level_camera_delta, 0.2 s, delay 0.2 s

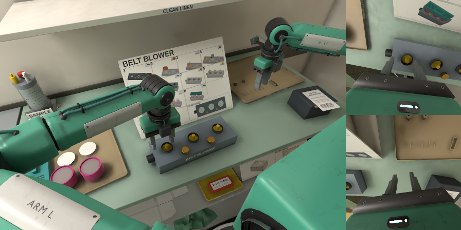R 336 490 663, 0 100 -1, 83 1 56, 34. L -54 523 405, -1 100 0, 91 1 41, 52. Base. Camera 610, -3 70 71, 100 4 0

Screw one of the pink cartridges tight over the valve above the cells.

R499500499 L399493473501476499528 B500500500
